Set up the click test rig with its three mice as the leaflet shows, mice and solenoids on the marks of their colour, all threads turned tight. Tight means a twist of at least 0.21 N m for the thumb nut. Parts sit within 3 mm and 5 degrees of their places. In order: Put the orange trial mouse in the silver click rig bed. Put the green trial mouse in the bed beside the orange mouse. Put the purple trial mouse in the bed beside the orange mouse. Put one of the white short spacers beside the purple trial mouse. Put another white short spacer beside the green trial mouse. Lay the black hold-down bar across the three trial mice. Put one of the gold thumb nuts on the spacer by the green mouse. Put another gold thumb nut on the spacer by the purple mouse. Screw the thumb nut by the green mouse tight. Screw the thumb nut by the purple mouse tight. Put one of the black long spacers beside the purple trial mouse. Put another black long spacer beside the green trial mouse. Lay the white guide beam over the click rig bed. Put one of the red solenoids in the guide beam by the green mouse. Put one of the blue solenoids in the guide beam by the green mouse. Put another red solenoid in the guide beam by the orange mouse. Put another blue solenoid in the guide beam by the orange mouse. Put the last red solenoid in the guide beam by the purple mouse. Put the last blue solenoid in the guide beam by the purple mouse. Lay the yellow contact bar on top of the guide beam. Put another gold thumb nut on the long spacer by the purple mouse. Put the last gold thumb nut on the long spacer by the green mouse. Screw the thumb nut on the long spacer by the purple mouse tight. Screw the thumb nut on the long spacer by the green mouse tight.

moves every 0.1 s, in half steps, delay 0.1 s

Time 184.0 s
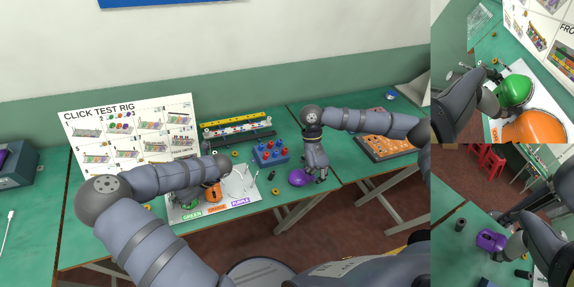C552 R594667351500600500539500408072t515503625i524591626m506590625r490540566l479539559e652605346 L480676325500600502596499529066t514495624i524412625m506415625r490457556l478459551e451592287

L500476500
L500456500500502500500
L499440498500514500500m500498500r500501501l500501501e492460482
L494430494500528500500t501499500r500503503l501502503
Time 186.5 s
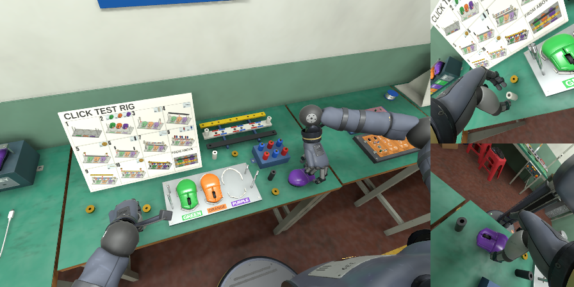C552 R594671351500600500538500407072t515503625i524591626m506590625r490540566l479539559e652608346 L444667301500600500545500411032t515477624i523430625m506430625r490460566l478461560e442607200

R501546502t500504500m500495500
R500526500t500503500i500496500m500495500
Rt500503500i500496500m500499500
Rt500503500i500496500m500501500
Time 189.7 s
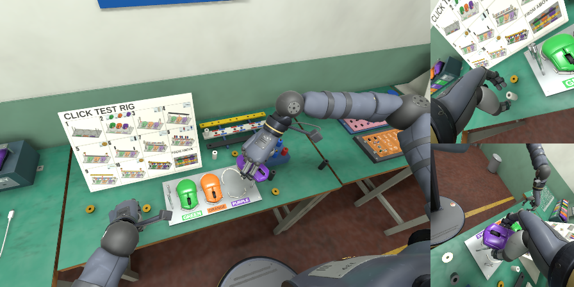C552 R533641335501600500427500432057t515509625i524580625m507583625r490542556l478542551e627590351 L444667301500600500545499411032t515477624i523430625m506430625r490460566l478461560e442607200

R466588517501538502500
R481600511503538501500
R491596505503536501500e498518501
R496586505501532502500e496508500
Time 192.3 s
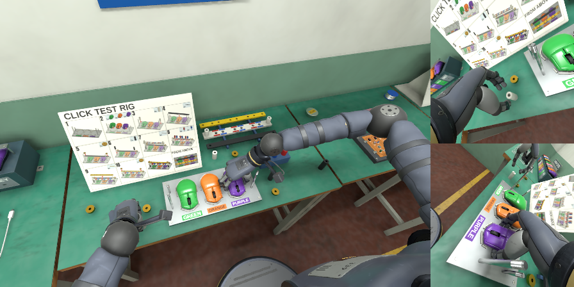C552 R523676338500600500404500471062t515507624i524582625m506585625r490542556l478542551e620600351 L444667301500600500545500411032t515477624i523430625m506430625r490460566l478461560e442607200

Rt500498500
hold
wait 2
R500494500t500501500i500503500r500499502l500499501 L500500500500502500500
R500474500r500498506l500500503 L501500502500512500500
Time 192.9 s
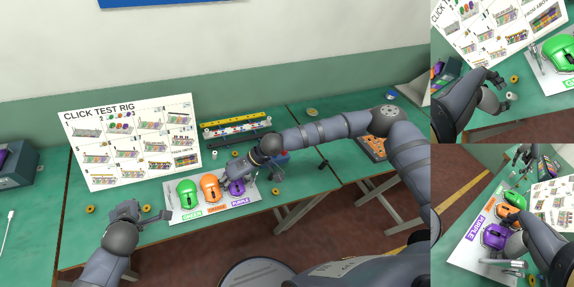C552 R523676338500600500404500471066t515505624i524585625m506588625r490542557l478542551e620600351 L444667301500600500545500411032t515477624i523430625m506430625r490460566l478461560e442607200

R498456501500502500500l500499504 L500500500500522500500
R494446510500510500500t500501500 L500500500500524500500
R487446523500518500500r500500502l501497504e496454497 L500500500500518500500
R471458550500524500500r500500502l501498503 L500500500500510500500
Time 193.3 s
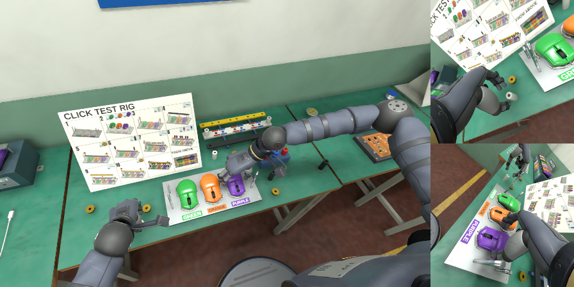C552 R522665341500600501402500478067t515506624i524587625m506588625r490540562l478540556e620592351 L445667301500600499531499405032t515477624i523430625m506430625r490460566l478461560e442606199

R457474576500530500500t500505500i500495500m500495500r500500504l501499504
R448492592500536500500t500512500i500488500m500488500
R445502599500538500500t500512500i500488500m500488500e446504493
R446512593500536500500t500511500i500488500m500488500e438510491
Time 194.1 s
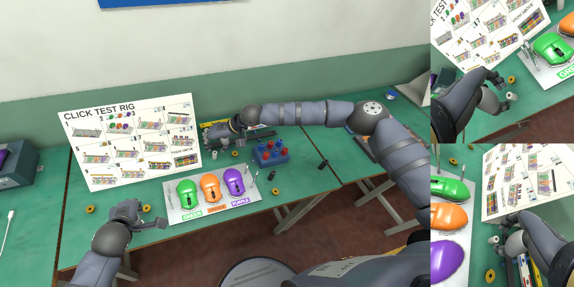C552 R504666372500600500402500522034t515521625i524571625m506571626r490540566l479539560e602596349 L444667301500600499529499404032t515477624i523430625m506430625r490460566l478461560e442607198

Rt499500500i500499500m500499500r500500499l500501500
R500500500502500499500t500501500r500501500l500501500
Rr500500501l500500501
hold
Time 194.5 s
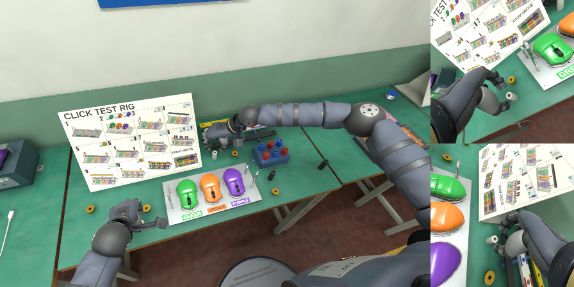C552 R504667373500600500403500523032t515523624i524570625m506570625r490541566l479540560e601596348 L444667301500600500529499404032t515477624i523430625m506430625r490460566l478461560e442607198

R502504499 L500504500
R502522499 L502520499
R502538499t500505500i500495500m500495500l500500499 L502536499t500496500i500504500m500505500
R501540497 L500540500e492482514
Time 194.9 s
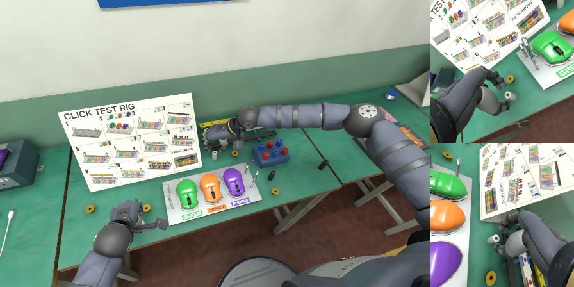C552 R504670373500600500403500523031t515524624i524570625m506570625r490540567l479539560e601597348 L445670301500600499529499404032t515477624i523430625m506430625r490460566l478461560e442607199

R500534500t500505500i500495500m500495500 L500534500t500496500i500504500m500505500e492482514
R500518500t500504500i500495500m500494500 L502518499t500497500i500504500m500505500
R502506499t500504500i500495500m500495500 L500504500t500497500i500504500m500505500
Rt500504500i500495500m500494500 Lt500497500i500504500m500505500
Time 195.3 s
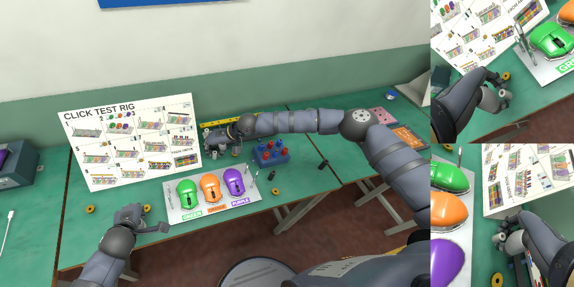C552 R504676372500600500403500523018t515530624i524563626m506562626r490540567l478539559e600602348 L445676301500600499529499404021t515472624i523435625m506437625r490460566l478461560e441604201

Rt500504500i500494500m500494500 L500500500t500497500i500504500m500505500
Rt500499500i500499500m500497500 Lt500497500i500504500m500505500
Rt500506498i499498499m500498498r500500499 Lt500501500i500504500m501500500
Rt501511496i499497498m500498497r500500497l501500498 Li500505500m500499500
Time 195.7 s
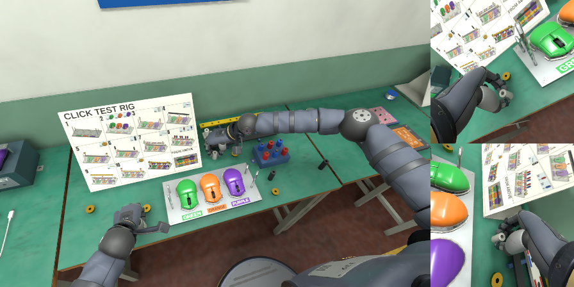C552 R504676372500600501403500523014t515530625i524560626m506558626r490540566l478539559e600601348 L444676301500600500529499404014t515471624i524440625m506442626r490460566l478461560e441604201

Rt501515496i499495498m500496498 Lt500496499i500501500m500502499
R500500500t501512497i499494498m499495498r500500497l501501497 Lt501490498i500501499m499505498r500500497l501500498
Ri499493498r500500497 Lt501491498
Rr500500497l501500498 Lt500494499m500503499r500500497l501500497
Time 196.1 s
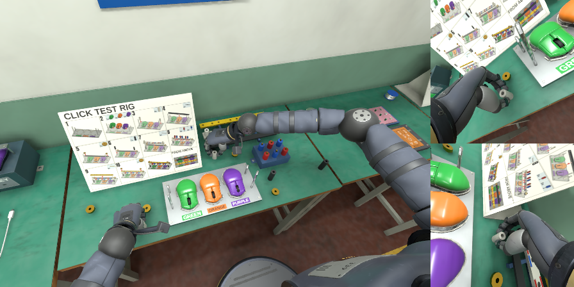C552 R504676372500600500403500523012t515533624i524560626m506559625r490540563l479540556e600601348 L444676301500600499529499404012t516469624i524440625m506443625r490460564l479461558e441604201

Rm500495498r500500497l500500498 Lt500494499i499503499r500500497
R500494500 L500494500501502502500t500493499i499504499m500504499r500500497l501500497
R502474499500506500500r500500497l500500498 L501474502501506502500t500492498r500500497
R509450495500514500500e510442501 L506452506500510500500t500491498i499505499m500505498r500500497l500500498
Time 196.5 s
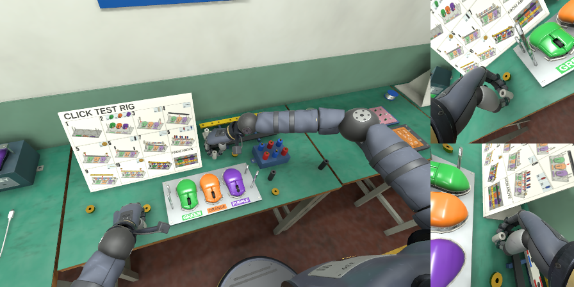C552 R504675372500600500403500523012t515533624i524560626m506559625r490540560l479540554e600601348 L444675301499600500528500404012t515469624i524440625m506443625r490460561l479461555e441604201

R525432484501522502500r500501497l500501498 L516434521502514499500r500499497l500500498
R542424472501528502500e547412502 L526424538502518499500m500505498l500500498
R563434461498532501500e569440505 L536432558500522500500t501490497i499505498r500499498l500499498
R577448453498534501500r500501499l500501499e580458504 L545446573500522500500r500499498
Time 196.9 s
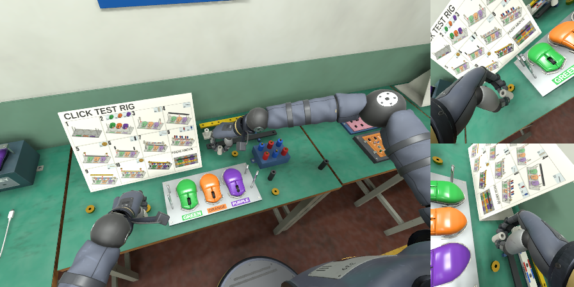C552 R510660368499600501408499540012t515533624i524560626m506559625r490541557l478541552e606586349 L448661307500600501517501401012t515469624i524440626m507443625r490459558l479461553e440603202

R584462449498534501500 L553460583500522500500m499506498l500499499
R585474446500532500500 L553472583502522499500r500499499l500499499
R576486451500528500500r499502499 L547486572503518501500i499506498r499498499l500499499
R560496460499524498500 L536496558503514501500t500489497l500499499
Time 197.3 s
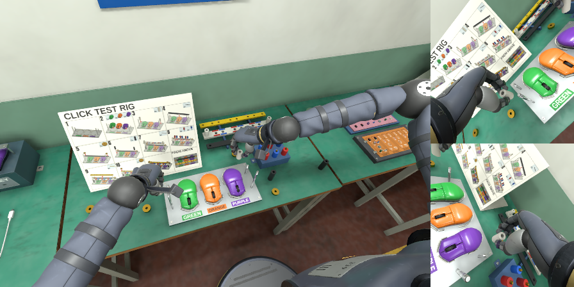C552 R528653357498600502420497560012t515533624i524560626m506559625r490542556l478542551e623577349 L459653324500600501500501400011t516469624i523440625m506444626r490458556l478459551e434598221

R537512475499516498500 L521510534502508499500m500505497
R517522489499508498500 L508520514500504500500t500488497
L501516502500502500500
R502504499 L500506500
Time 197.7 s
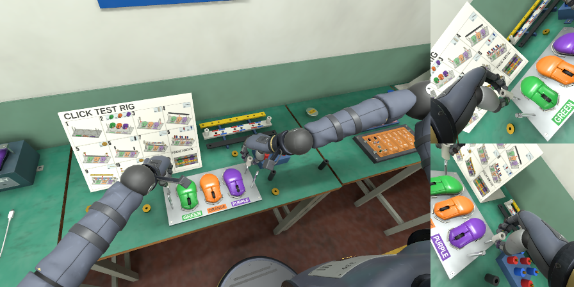C552 R535655353499600502427498568012t515533624i524560626m506559625r490543556l478542551e628578349 L463655331500600501495501400011t516469624i523441625m506444625r490457556l478458551e433596231

hold
hold
R500500500
hold
R498502501498500501500 L498502501
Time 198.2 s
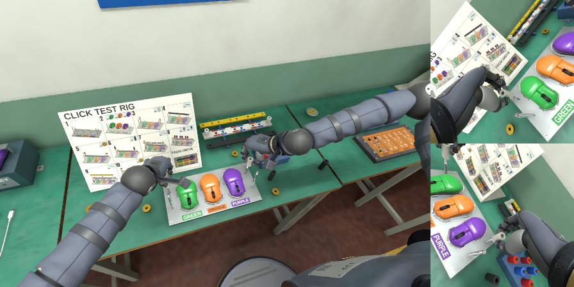C552 R535656352499600502427498568012t515533624i524560626m506559625r490543556l478542551e628578349 L463656331500600501494501400011t515469624i523440625m506444625r490457556l478458551e433596231

R498506501496500505500 L496504502498500501500
R501508502497500506500 L496506502
R501510502 L501510502498500501500
R500510500 L500512500
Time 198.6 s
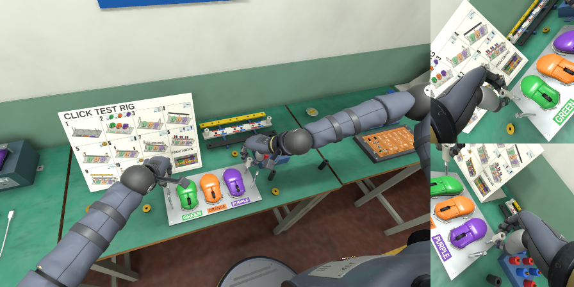C552 R535657353496600500427497568012t515533624i524560626m506559625r490543556l478542551e630580349 L463656331500600501494501400011t515469624i523440625m506444625r490457556l478458551e433596232

R500510500 L500510500
hold
hold
hold
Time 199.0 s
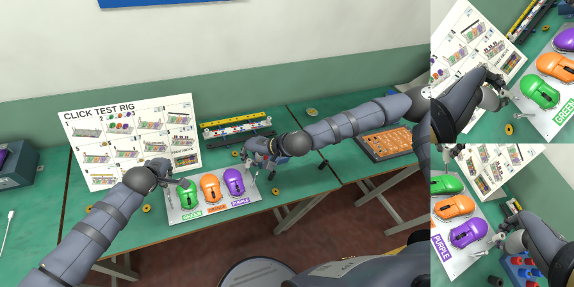C552 R535659353496600500427497568012t515533624i524560626m506559625r490543556l478542551e630581349 L463658331499600500494500400011t515469624i523440625m506444625r490457556l478458551e433596233

hold
R500522500e495508503 L499520498e500496504
R500542500 L500542500
R500554500 L499554503
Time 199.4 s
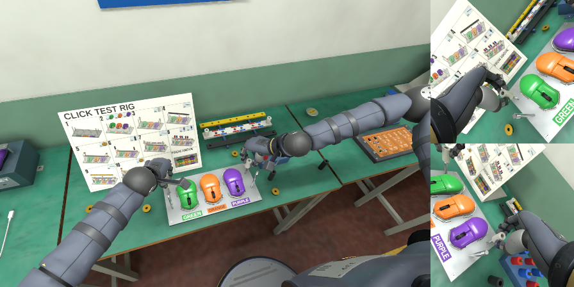C552 R535660353496600500427497568012t515533624i524560626m506559625r490543556l478542551e629582350 L463660331499600500494500400011t515469624i523440625m506444625r490457556l478458551e433596233

R500554500 L500554500
R500544500 L502544499
R500530500 L500530500
R501516497t500511497i498493498m500496499 L500516500
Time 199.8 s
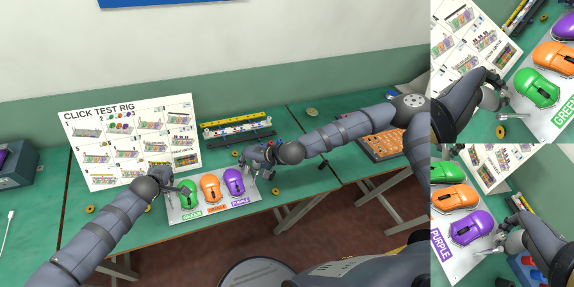C552 R535672353496600500427497568012t515532624i524560625m506558625r490543556l478542551e628591351 L463672331499600500494500400011t515469624i523441625m506444625r490457556l478458551e433598236

hold
hold
hold
R501500502t501508497i499494498m500497498 L500500500t500491498i499504499m500504499
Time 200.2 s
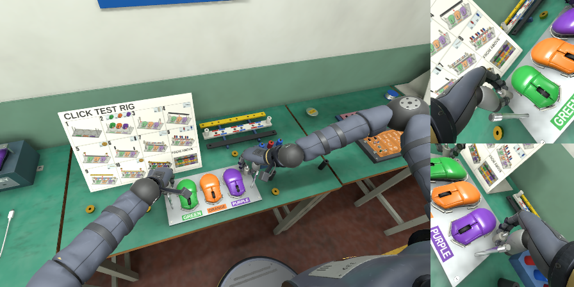C552 R535673352496600500427497568012t515533624i524560626m506559626r490543556l478542551e627592351 L463673331499600500494500400011t515469624i523441625m506444625r490457556l478458551e433598236

R501494502t500503499i500498499m500499499 L500494500t500497499i500501499m500501499
R500476500t500499500i500501500m500501500e504474498 L500476500t500501500i500499500m500499500
R500454500500494500500t500498500i500503500m500502500e506458494 L500456500500506500500t500502500i500498500m500498500
R499440498499476498500t500497500i500504500m500503500e513444491 L499440498500522500500t500503500i500497500m500497500
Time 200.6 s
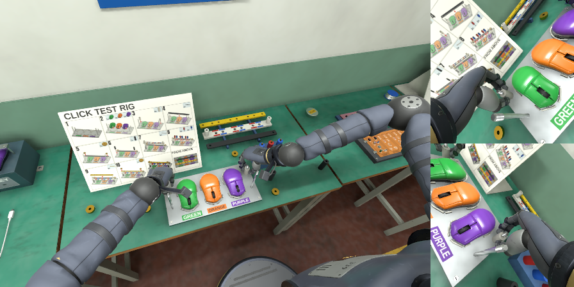C552 R535671353496600500427497568014t514531624i524561626m506560625r490543556l478542551e628590351 L463671331499600500494500400013t515470625i524440625m506443625r490457556l478458551e433598236

R500430500499458498500t501500500i500501500m500501500e519432485 L499432498500540500500t500499500i500499500m500500499
R501426502500450500500t500496500i500505500m500507500r500499501l500500501e523426480 L500430500500548500500t500504500i500495500m500492500r500501502l500501501
R501428502500450500500t500494500i500507500m500509500r500498504l501498503 L501432502500550500500t500506500i500492500m500489500r500502504l500501504
R502430504500452500500t500494500r500499503l501497504 L504432503499550498500r501503505l501503504
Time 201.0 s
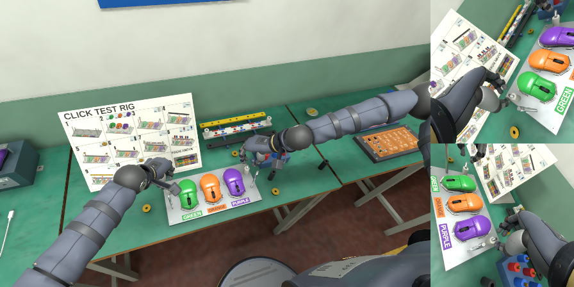C552 R535657353497600499412498547019t515529624i524564626m506563625r490543556l478542551e632576348 L462657331499600500470500405018t515471625i523437625m506440625r490457556l478459551e433595233

R501430506500452500500r500499506l501497504e533506498 L506434503499548498500t500503500r500501506l501501505
R507432508500450500500r500499505l500499505e538540507 L510434506500548500500
R516432512499446498500r500500504l500501503 L516430512500552500500r500500504l500500503
R523426517500442500500r500500502l500501503 L521428518500556500500r500500502l501501502e505470554
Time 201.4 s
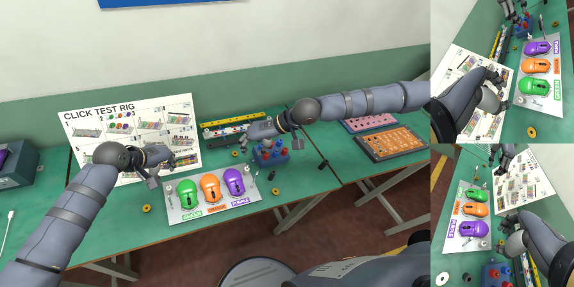C552 R536640354498600498400498508032t515523624i524571626m506571625r490540563l478538557e639576347 L464641332500600501434500424032t515477625i523430625m506430625r490459563l478460557e433592239

R529428523500440500500r500500502 L529432523500558500500r500500502l500500502
R538436532500440500500 L537438530498558501500l501500501
R546448538500440500500 L547448536498558501500l500500501
R553460546500440500500r500500501 L553458542500556500500
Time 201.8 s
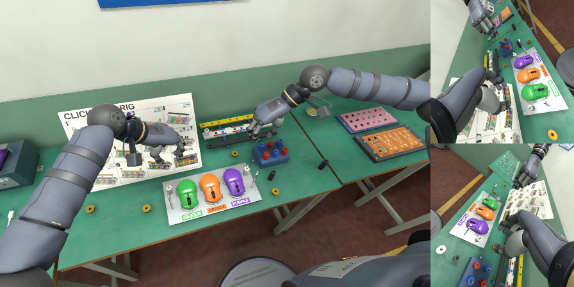C552 R542626359499600498405498470032t515523624i524571626m506571625r490541565l478539559e640581348 L470628336500600501411500454032t515477625i523430625m506430625r490459565l478461559e435587251

R558472551502442499500e473506506 L556468544500556500500e536476599
R558484552502442499500e466500505 L559476545500558500500e546478605
R559494554502442499500 L563484548500558500500e556482602
R561506553503440496500 L564494549500556500500
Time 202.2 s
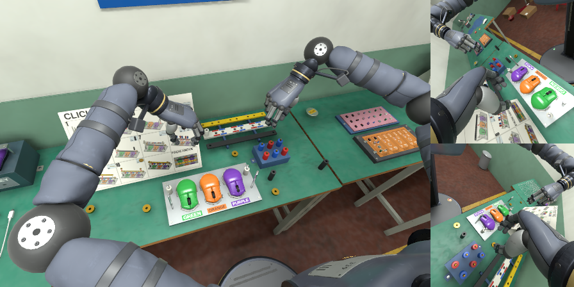C552 R554619369499600498426498432032t515523624i524571626m506571625r490540566l478539560e636583349 L482620346500600501400500496032t515477625i523430625m506430625r490459566l478461559e443582272

R558520552503440496500e449502503 L564502549500556500500
R554536548504442498500e450508505 L561512549500556500500
R546552541504442498500e447518507 L557524546500556500500
R536568533503442496500e445510500 L554536541501556502500
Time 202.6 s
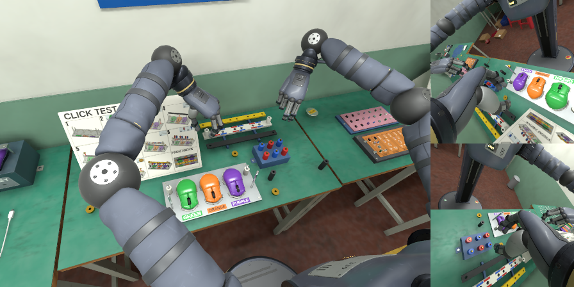C552 R567623380499600499462498408032t515523624i524571626m506571625r490540566l478539560e626585350 L495620356501600500407501538032t515477625i523430625m506430625r490459566l478461559e459581293

R526576522503442496500e446498498 L546552534501558502500
R517576514504442498500e452500497 L535564526500558500500
R508572507502446499500e460514497 L524572519500556500500
R504562503502456499500e470522499 L517574514501554502500e570522537
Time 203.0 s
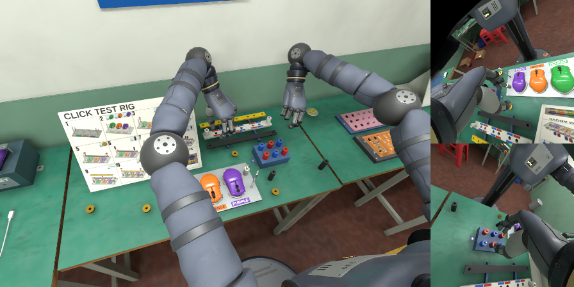C552 R573638385500600499504499400032t515523624i524571626m506571625r490540566l478539560e616587350 L506631364501600500432501573032t515477625i523430625m506430625r490459566l478461559e478587309

R501544502502470499500 L509568509501550502500e562512525
R501526502503482501500 L505554504500544500500e548512517
R500510500500490500500 L502538499500530500500e528510510
L499524498500518500500
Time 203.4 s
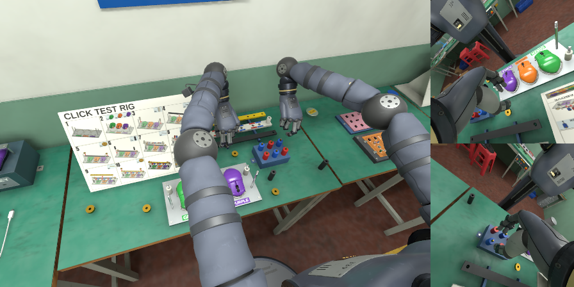C552 R573648386500600500529500404032t515523624i524571626m506571625r490540566l478539560e611590350 L508646366500600499466501594032t515477625i523430625m506430625r490459566l478461559e493591315

R499500498500500500500
L500502500
L502500499
hold
